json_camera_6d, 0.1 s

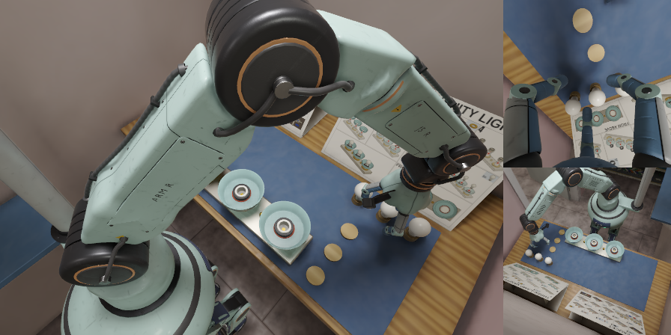R 313 107 618, 3 57 82, 16 -82 55, 67, tips 0 -42 146, 36 21 146, -36 21 147. Base. Camera 743, -4 -57 -82
{"arm": {"position": [0.313, 0.107, 0.618], "rotation": [-0.986, -0.118, 0.119, 0.165, -0.816, 0.555], "gripper": 0.067, "thumb": [0.000, -0.042, 0.146], "index": [0.036, 0.021, 0.146], "middle": [-0.036, 0.021, 0.147]}, "base": [0.000, 0.000, 0.000]}

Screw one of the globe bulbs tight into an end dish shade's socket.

{"arm": {"position": [0.354, 0.109, 0.620], "rotation": [-0.943, 0.295, -0.158, -0.332, -0.773, 0.541], "gripper": 0.067, "thumb": [0.000, -0.042, 0.146], "index": [0.036, 0.021, 0.146], "middle": [-0.036, 0.022, 0.147]}, "base": [0.000, 0.000, 0.000]}
